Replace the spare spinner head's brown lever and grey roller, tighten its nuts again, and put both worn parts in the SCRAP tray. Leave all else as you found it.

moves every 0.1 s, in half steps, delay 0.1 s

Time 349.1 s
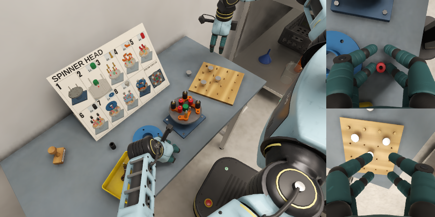C555 R549639423500600500533500594024t519480631i519521631m481520631r481480631e625588434 L496674326530587540581500441006t518511631i519488631m481486632r481516632e487597234

Lt500495500i500506500r500500499
Lt500495500i500506500
Lt500499499i500503499m500504499r500497499
Lt500496497i500508496m500511497r500491497
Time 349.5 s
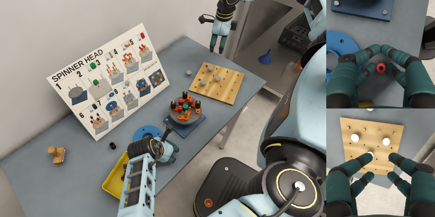C555 R549639423500600500533500594024t519480631i519521631m481520631r481480631e625588434 L496674326530587540581500441000t518507631i519493632m481485631r481517631e487597234

hold
Lt500498499i500503498m500505498r500495499
hold
L502494500
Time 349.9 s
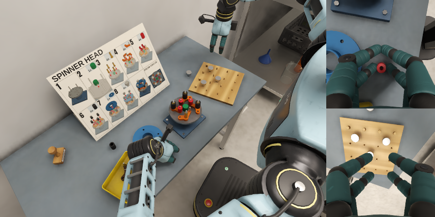C555 R549639423500600500533500594024t519480631i519521631m481520631r481480631e625588434 L496674326530587540581500441000t518507630i519494631m481487631r481516631e487597234

L502486500
L500466502
L501444504500494500500e504482489
L503412516500482500500e510474486
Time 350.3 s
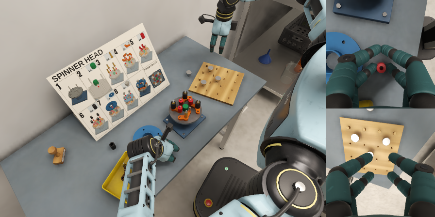C555 R549639423500600500533500594024t519480631i519521631m481520631r481480631e625588434 L495670326529587540581500441000t518507630i519494631m481486631r481516631e488596233

L505388530500468500500e507468491
Re500494500 L511372553500454500500e497462507
L519366574500444500500e483452533
L535374595500436500500
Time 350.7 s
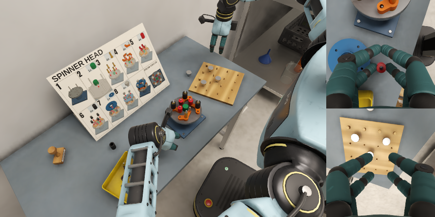C555 R549639423500600500533500594024t519480631i519521631m481520631r481480631e625587434 L496652333520587545591500459000t518507630i519494631m481486631r481516631e488590233

L554392610500434500500
L580420612502434500500
L600448607502436500500
L599474582504446499500
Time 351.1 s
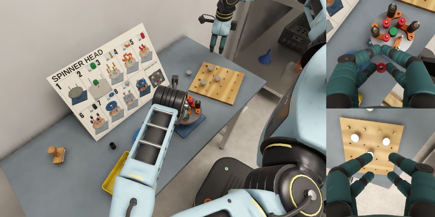C555 R549639424500600500533500594024t519480631i519521631m481520631r481480631e625587434 L506638350503588548600500493000t518507630i519494631m481486631r481516631e482579251

L585490556504460499500
L556498531504476499500e498472573
hold
hold
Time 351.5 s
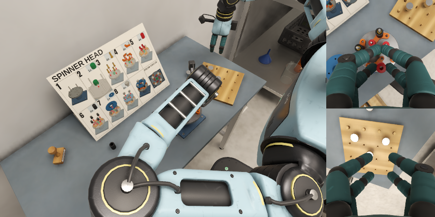C555 R549639424500600500533500594024t519480631i519521631m481520631r481480631e625587434 L516637357495587549600501510000t518507630i519494631m481486631r481516631e481574265

hold
L502500498
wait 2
L500504502
L497510505
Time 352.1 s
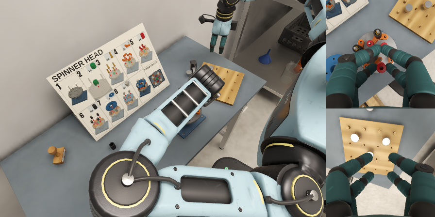C555 R549639424500600500533500594024t519480631i519521631m481520631r481480631e625587434 L517637358495587549599500511000t518507630i519494631m481486631r481516631e481573266

L496522511
L494532513
L496540511
L497544507
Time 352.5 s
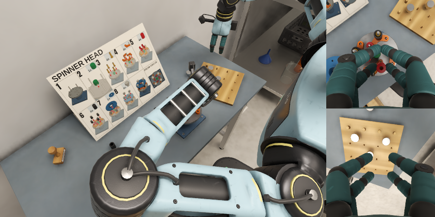C555 R549639424500600500533500594024t519480631i519521631m481520631r481480631e625587434 L516641360495587549599500511000t518507630i519494631m481486631r481516631e481574268

L498548502
L500550500500500500500
L502544498
L502532498
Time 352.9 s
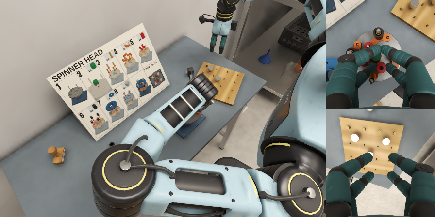C555 R549639424500600500533500594024t519480631i519521631m481520631r481480631e625587434 L515649360495587549599500511000t518507630i519494631m481486631r481516631e479579271

L502518498
hold
hold
hold
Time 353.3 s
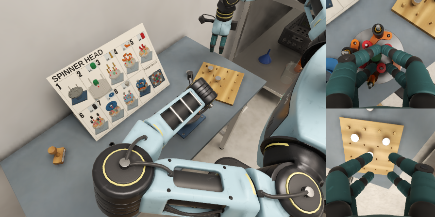C555 R549639424500600500533500594024t519480631i519521631m481520631r481480631e625587434 L515651360495587549599500511000t518507630i519494631m481486631r481516631e479580272

hold
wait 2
L499500496
hold
hold
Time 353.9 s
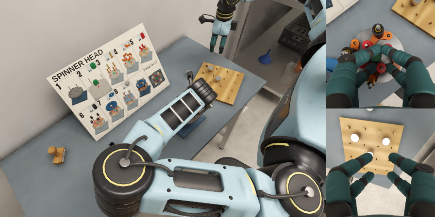C555 R549639424500600500533500594024t519480631i519521631m481520631r481480631e625587434 L515651360495587549599500511000t518507630i519494631m481487631r481516631e479580272

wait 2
Lt500502500i500499499m500502499r500497499
Lt500508500i500492500m500497500r500501499
Lt500512501i500487501m500494501r500504500
Lt500511501i500488501m500494501
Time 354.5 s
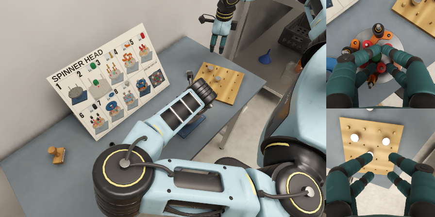C555 R549639424500600500533500594024t519480631i519521631m481520631r481480631e625587434 L515651360495587549599500511004t518511630i519490630m481485631r481517631e479580272

Lm500495500r500503500
Lt500507501
L502498500t500503500m500496500
L502494498t500501500
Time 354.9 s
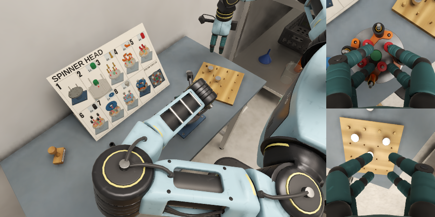C555 R549639424500600500533500594024t519480631i519521631m481520631r481480631e625587434 L515651360495587549599500511022t518520631i519481631m481482631r481520631e479580272

L500488498t500499500
L500474498m500497501e506480497
L500458498
L502442498
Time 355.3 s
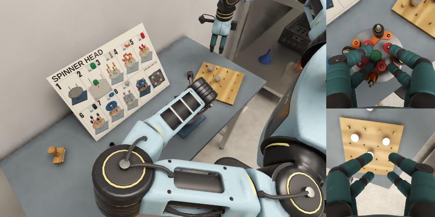C555 R549639424500600500533500594024t519480631i519521631m481520631r481480631e625587434 L515649360495587549599500511023t518520631i519480631m481480631r481520631e480578271

L502434498
L502440498m500501500
L502452498
hold
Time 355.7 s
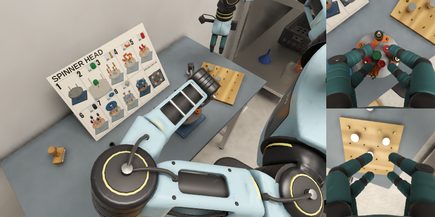C555 R549639424500600500533500594024t519480631i519521631m481520631r481480631e625587434 L515640360495587549599500511023t518520631i519480631m481479631r481520631e481574269

hold
hold
hold
L500498498
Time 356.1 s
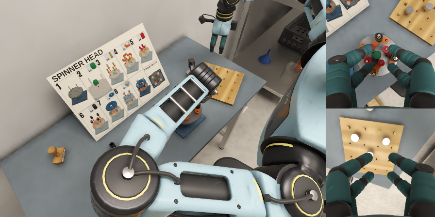C555 R549639424500600500533500594024t519480631i519521631m481520631r481480631e625587434 L515637360495587549599500511023t518520631i519480631m481479631r481520631e481573268

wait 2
L486500490498494500500t500502500i500498500m500499500r500502500
L466502481494484499500
L433506467487470496500i500498500
L405508454481458495500
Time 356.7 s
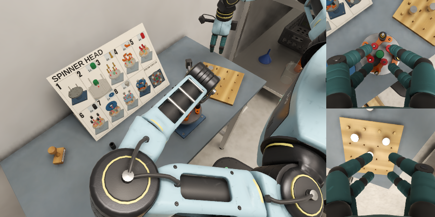C555 R549639424500600500533500594024t519480631i519521631m481520631r481480631e625587434 L511638358492588546599500517027t518522631i519479631m481479631r481522631e481574266

L382516441476450492500e502506455
L369524437474444490500e503506461
L365538436474440488500
L365550438473438486500
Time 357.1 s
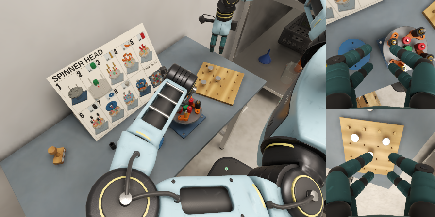C555 R549639424500600500533500594024t519480631i519521631m481520631r481480631e625587434 L492641350486594531590499544027t518522631i519478631m481478631r481522631e481575259

L365560438473438484500
L364566440475438484500
L364568440477438482500
L364570442480438481500
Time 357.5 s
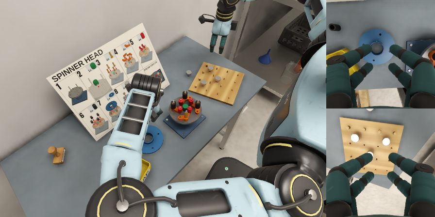C555 R549639424500600500533500594024t519480631i519521631m481520631r481480631e625587434 L471651341488598514571499571027t518522631i519478631m481478631r481522631e480580258

L368568444482440481500
L375564447484444480500e490532534
L397552455487454484500
L421538467492466487500
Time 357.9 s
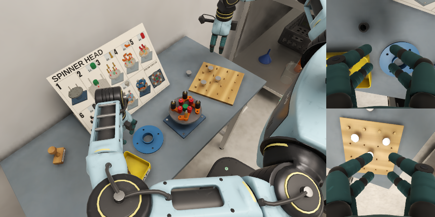C555 R549639423500600500533500594024t519480631i519521631m481520631r481480631e625587434 L451661332497600502546499589027t518522631i519478631m481478631r481522631e479585262

L454522480495478493500
hold
hold
hold
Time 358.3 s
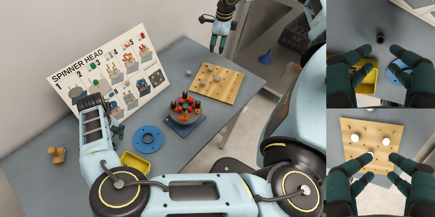C555 R549639423500600500533500594024t519480631i519521631m481520631r481480631e625587433 L445664330501600500537500593027t518522631i519478631m481478631r481522631e478587265

hold
L500504500
L500510500502500502500
L500524498
L502538498
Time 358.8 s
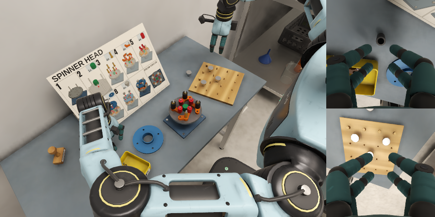C555 R549639424500600500533500594024t519480631i519521631m481520631r481480631e625587434 L445665330500600500537500593027t518522631i519478631m481478631r481522631e478587265

L502550498
L502554500
L502544498
L502530498
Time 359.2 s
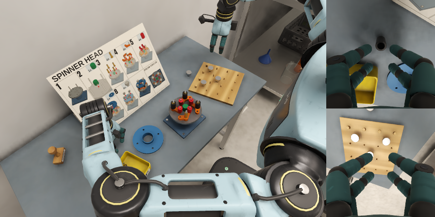C555 R549639423500600500533500594024t519480631i519521631m481520631r481480631e625587434 L445672330500600500537500593027t518522631i519478631m481478631r481522631e478591266

hold
hold
hold
L502500500
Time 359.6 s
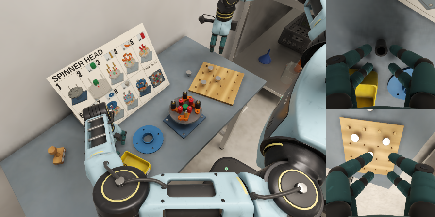C555 R549639423500600500533500594024t519480631i519521631m481520631r481480631e625587434 L445675330500600500537500593027t518522631i519478631m481478631r481522631e478592266

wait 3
Lt500494500i500505500m500506500r500495500
hold
Lt500494500i500505500m500506500
Lt500495500i500505500m500506500r500495500
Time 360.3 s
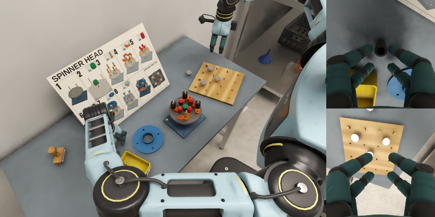C555 R549639423500600500533500594024t519480631i519521631m481520631r481480631e625587434 L445675330500600500537500593019t518517631i519482631m481483632r481519631e478592266

Lt500499500i500501500r500495500
hold
Lt500494498i500508497m500507497r500495498
Lt500489496i500516494m500513494r500489495
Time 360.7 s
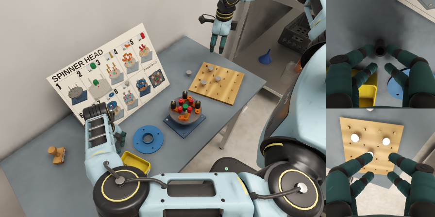C555 R549639424500600500533500594024t519480631i519521631m481520631r481480631e625587434 L445675330500600500537500593018t518516632i519482632m481487631r481514631e478592266

Lt500485494i500522491m500518491r500484492
L502498498t500487494m500514493
L502494498t500488495i500519492m500508496r500492496
L502486498t500493497i500513495m500502499r500498499
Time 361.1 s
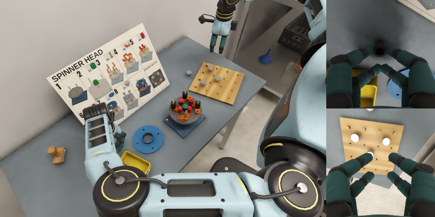C555 R549639424500600500533500594024t519480631i519521631m481520631r481480631e625587434 L445675330500600500537500593013t518514631i519484631m481496628r481507628e478592266

L506470499500502500500t500493498
L513452502500508500500
L536438506500520500500
L563428511500534500500
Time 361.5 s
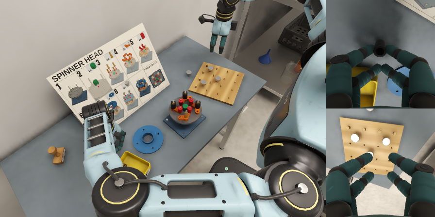C555 R549639423500600500533500594024t519480631i519521631m481520631r481480631e625587434 L446671330500600500539500592014t518514631i519484631m481495628r481508628e478589265

L597426520500550500500t500491497i500514495m500504499r500496499e507458481
L622426526500562500500t500490496i500516494m500506498r500494498
L639430529498572500500t500489496i500518493m500507497r500492497
L645432530498576498500t500487495i500520492m500509495r500491496
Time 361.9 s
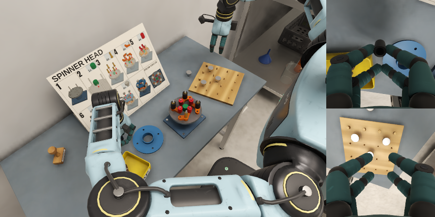C555 R549639423500600500533500594024t519480631i519521631m481520631r481480631e625587434 L460660333499600501561500579014t518514631i519484631m481496628r481508628e479583261

L647432531500578498500t500486494i500521491m500511494r500489495
L646432532500578498500
L646434534500578498500
L646434534500578498500t500487495e506464548
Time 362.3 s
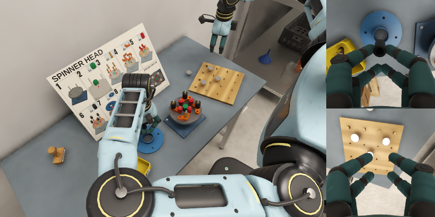C555 R549639424500600500533500594024t519480631i519521631m481520631r481480631e625587434 L482649338499600501588501548013t518513631i519484631m481496628r481507628e480578263

L642440534500576498500e508464556
L634448534500570498500e511464563
L611464530500558498500
L585478522500544498500
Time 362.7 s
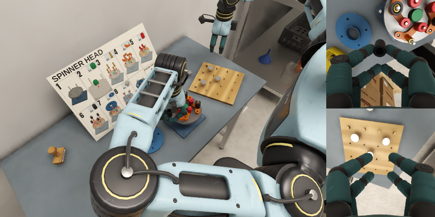C555 R549639424500600500533500594024t519480631i519521631m481520631r481480631e625587434 L503640344499600501599501510013t518513631i519484631m481496628r481507628e482572272

L551490512500528498500
L527496503
hold
hold
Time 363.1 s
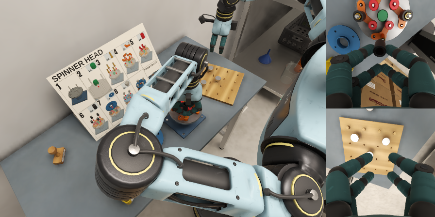C555 R549639424500600500533500594024t519480631i519521631m481520631r481480631e625587434 L512638346499600500600501494013t518513631i519484631m481496628r481507628e482571276

L502498498500500498500
hold
hold
L502504498
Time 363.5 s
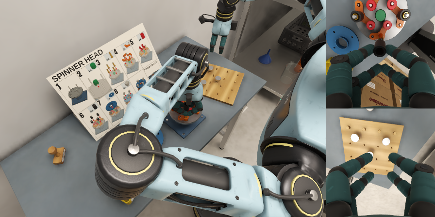C555 R549639424500600500533500594024t519480631i519521631m481520631r481480631e625587434 L512638346500600500600500494013t518513631i519484631m481496628r481507628e482571276

L502512498
L504524497
L504532497
L504540497
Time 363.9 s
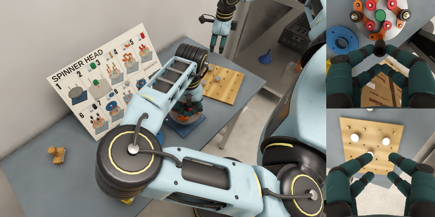C555 R549639424500600500533500594024t519480631i519521631m481520631r481480631e625587434 L512640346500600500600500494013t518513631i519484631m481496628r481507628e482572277

L502544498
L502548498
L501550496
L502542498
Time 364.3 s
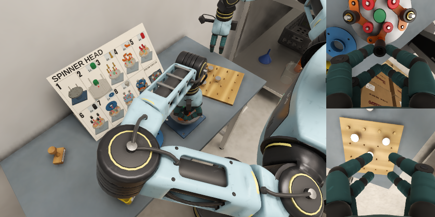C555 R549639424500600500533500594024t519480631i519521631m481520631r481480631e625587434 L512646346500600500600500494013t518513631i519484631m481496628r481507628e481575278

L502530498
L500516498
hold
hold
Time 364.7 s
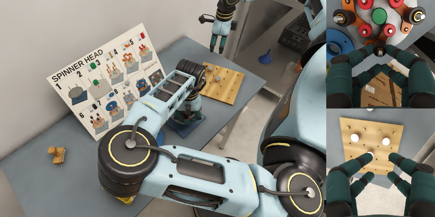C555 R549639424500600500533500594024t519480631i519521631m481520631r481480631e625587434 L512652346500600500600500494013t518513631i519484631m481496628r481507628e481577279

hold
Lt500494498i500511496m500505498r500495498
Lt500501500i500501500m500499500r500499500
Lt500502500i500498500m500498500r500502500
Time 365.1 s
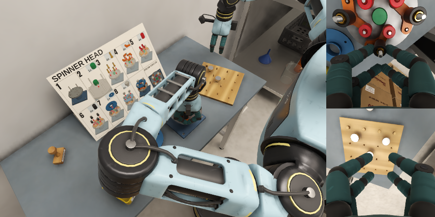C555 R549639424500600500533500594024t519480631i519521631m481520631r481480631e625587434 L512652346500600500600500494014t518515631i519484631m481495628r481508628e481577279

Lt500504500i500496500m500496500r500504500
Lt500507500i500492500m500489501r500509501
L502500498t500507500m500487502r500510502
Lt500504500i500497500m500488502r500509502
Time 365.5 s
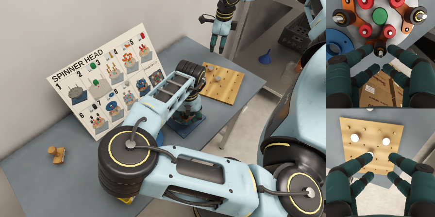C555 R549639424500600500533500594024t519480631i519521631m481520631r481480631e625587434 L512652346501600500600500494027t518521631i519477631m481487629r481515629e481577279

Lm500492502r500507502
L502494498i500502500m500495501
L502488498
L502472498
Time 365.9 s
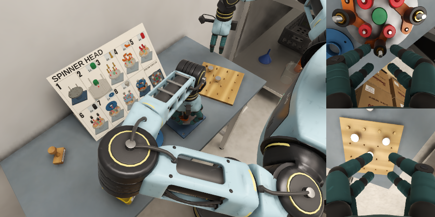C555 R549639424500600500533500594024t519480631i519521631m481520631r481480631e625587434 L512652346500600500600500494028t518522631i519478631m481479631r481521631e481577279

L502458498r500501500e505478491
L500442498e508470490
L500434498
L500440498
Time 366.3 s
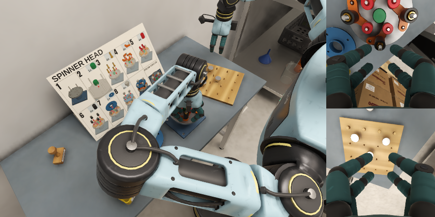C555 R549639424500600500533500594024t519480631i519521631m481520631r481480631e625587434 L512644346500600500600500494028t518522631i519478631m481478631r481522631e482573277

L502454498
L502472498
hold
hold
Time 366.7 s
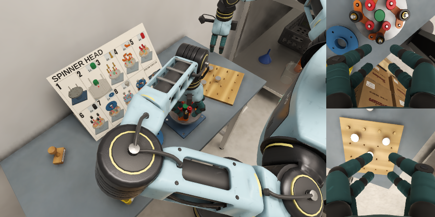C555 R549639424500600500533500594024t519480631i519521631m481520631r481480631e625587434 L512638346500600500600500494028t518522631i519478631m481478631r481522631e482571276

hold
hold
L491500493500486500500t500509500i500491500m500490500r500509500
L480504489500470500500
L458510483500440502500m500492500
